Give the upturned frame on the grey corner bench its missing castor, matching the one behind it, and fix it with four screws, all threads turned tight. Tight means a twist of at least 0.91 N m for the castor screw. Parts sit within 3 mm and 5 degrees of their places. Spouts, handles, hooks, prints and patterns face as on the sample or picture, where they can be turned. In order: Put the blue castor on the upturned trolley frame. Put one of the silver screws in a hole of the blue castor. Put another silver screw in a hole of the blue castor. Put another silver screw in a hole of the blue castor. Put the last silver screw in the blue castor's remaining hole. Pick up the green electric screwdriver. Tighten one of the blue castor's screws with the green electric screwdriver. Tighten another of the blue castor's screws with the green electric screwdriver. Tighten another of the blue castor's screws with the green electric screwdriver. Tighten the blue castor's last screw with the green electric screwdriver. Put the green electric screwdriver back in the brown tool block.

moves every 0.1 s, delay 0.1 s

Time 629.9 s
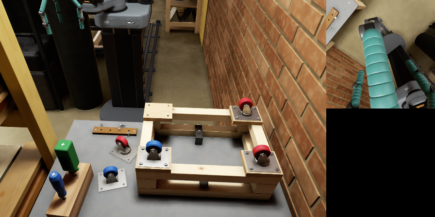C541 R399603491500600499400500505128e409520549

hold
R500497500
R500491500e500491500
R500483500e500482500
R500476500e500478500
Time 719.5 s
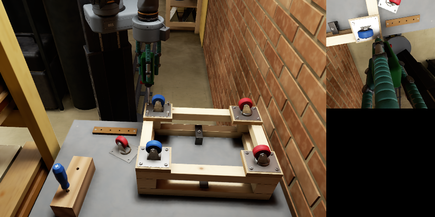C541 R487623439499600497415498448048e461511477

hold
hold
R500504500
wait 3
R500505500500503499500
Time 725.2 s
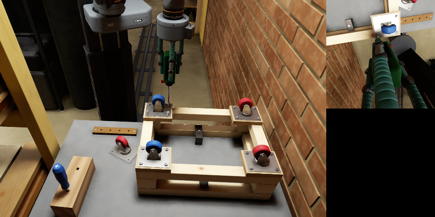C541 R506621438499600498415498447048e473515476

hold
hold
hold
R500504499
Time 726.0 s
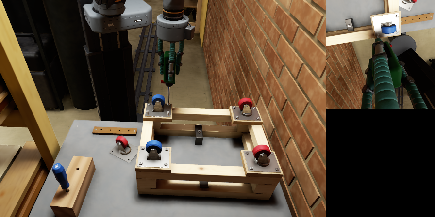C541 R506621438499600498415498447048e474515475

hold
R500505499
hold
R500505499
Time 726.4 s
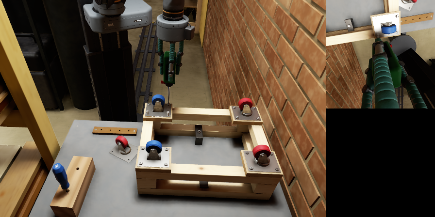C541 R506621438499600498415498447048e474515475

hold
R500505499
R500506499
hold
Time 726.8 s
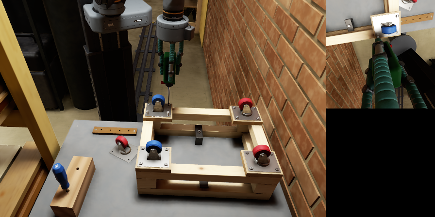C541 R506622438499600498415498447048e474515475

hold
hold
R500506499
hold
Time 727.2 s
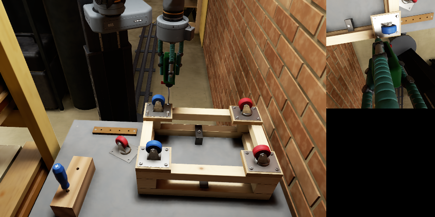C541 R506622438499600498415498447048e474515475

hold
hold
R500506499
hold
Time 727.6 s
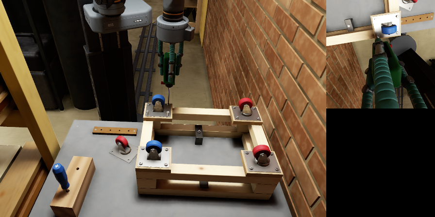C541 R506622438499600498415498447048e474515475

hold
hold
R500505499
R500505499
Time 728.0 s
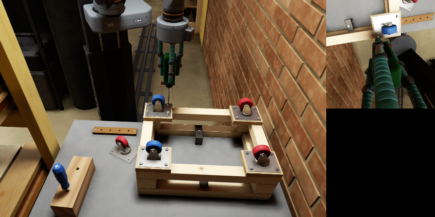C541 R506623438499600498415498447048e474515475

R500505499
R500505499
R500505499
R500506499
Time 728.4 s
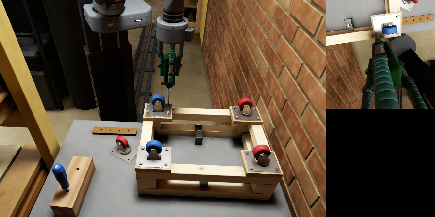C541 R506623438499600498416498446048e474515475

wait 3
R500506499500505499500
hold
hold
R500503500500502500500
R500499500500500500500
R500494500500500500500
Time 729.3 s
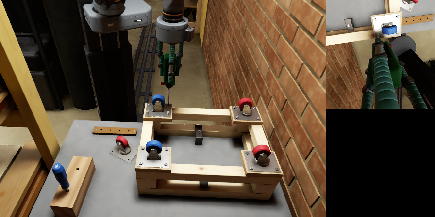C541 R506623438499600497416498446048e474515475

R500488498
R500481489
R498481480500501500500
R498490469500502500500
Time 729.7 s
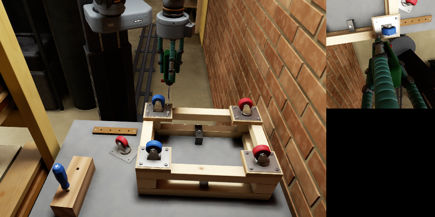C541 R506617434499600497416498446048e473515474

R498498465500503500500
R498504474
R499507488499501499500
R500507497
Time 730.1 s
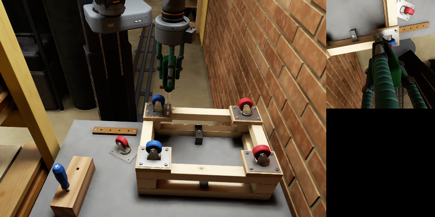C541 R505618423500600498414499449048e473520467

R500505500
R500504500
R500503500
R500503500
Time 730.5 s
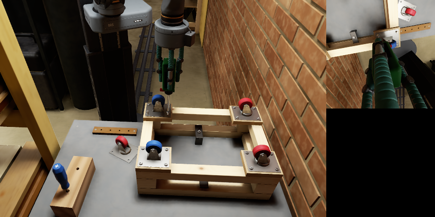C541 R505619423500600498414499449048e474520467

R501504500
hold
hold
R500504499
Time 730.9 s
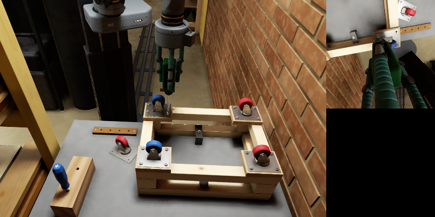C541 R505620423500600498414498449048e474520467

hold
hold
R500505499
hold
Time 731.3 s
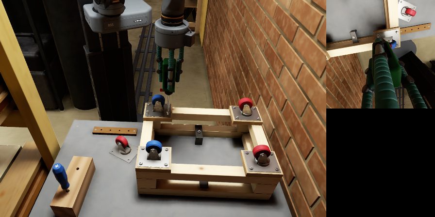C541 R505620423500600498415498448048e474520467

hold
hold
R500506499
hold
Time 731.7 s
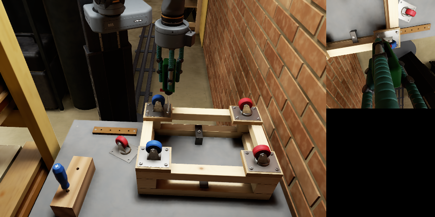C541 R505620423499600497415498448048e474520467

R500506499
hold
R500506499
hold
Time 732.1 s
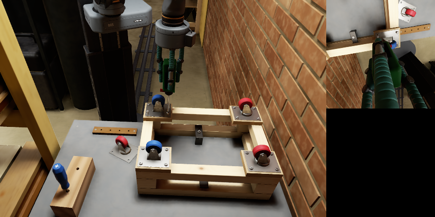C541 R505620423499600497415498447048e474520467

hold
R500506499
hold
R499506499
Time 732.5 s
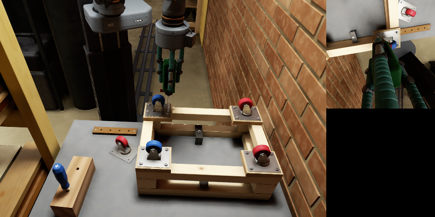C541 R505620423499600498415498447048e474521467

hold
R500506499
R500506499
hold
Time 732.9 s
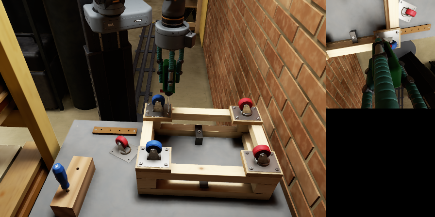C541 R505621423499600497415498447048e474521467

R500506499
hold
hold
hold
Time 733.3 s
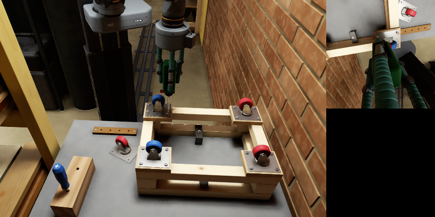C541 R505621423499600498415498447048e475521467

hold
hold
hold
hold
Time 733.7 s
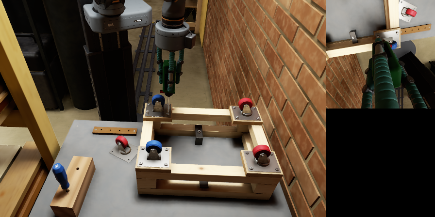C541 R505621423499600498415498447048e474521466

hold
R500504499
R500505499
hold
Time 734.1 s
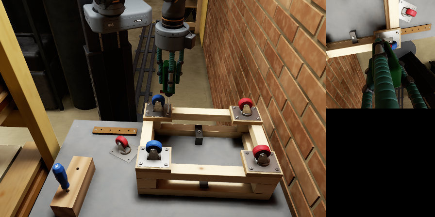C541 R505621423499600498415498447048e474521466

hold
R500505499
hold
R500505499
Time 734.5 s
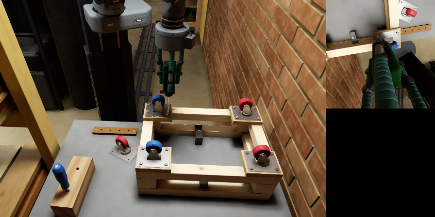C541 R505622423499600498415498447048e475521466

hold
R500505499
R500506499
hold
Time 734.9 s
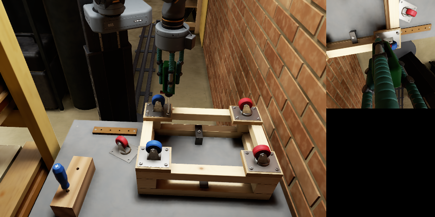C541 R505622423499600498415498447048e475521466

hold
hold
R500506499
hold
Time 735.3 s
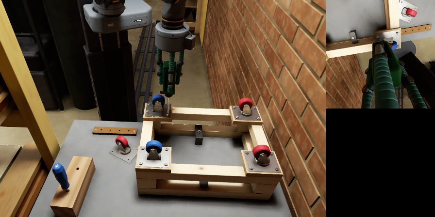C541 R505622423499600498415498447048e475521466

hold
R500506499
hold
hold
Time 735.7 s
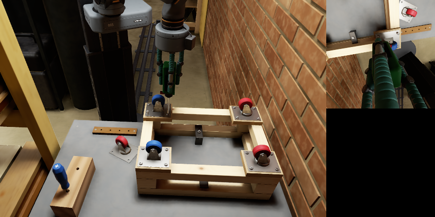C541 R505622423499600498415498447048e475521466

R500506499
hold
R500506499
hold
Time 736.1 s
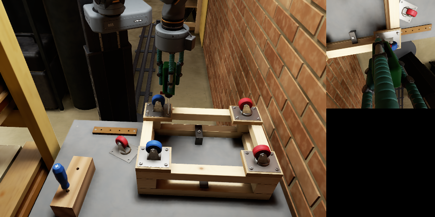C541 R505623423499600498415498447048e475521466

R500506499
hold
R500506499
hold
R500507499
R500507499500504499500
R500507499500505499500
hold
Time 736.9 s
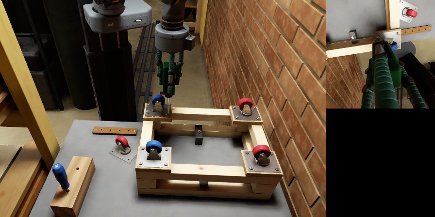C541 R505623423499600498416498446048e475521466

hold
hold
R500507499500505499500
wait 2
R500503499500502500500
R500499500500500500500
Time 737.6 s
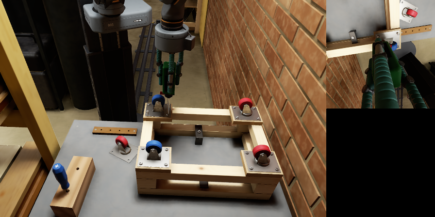C541 R505623423499600497416498446048e475521466

R500495500499500500500
R499490500499500500500
R495481500
R487478501500501500500
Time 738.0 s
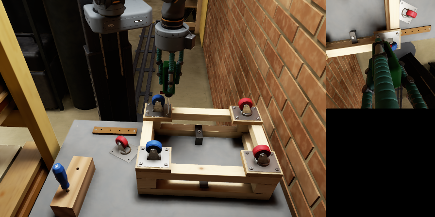C541 R505621423499600497416498446048e474520467

R473487502
R462496502501502500500
R462500502
R468501502501502500500
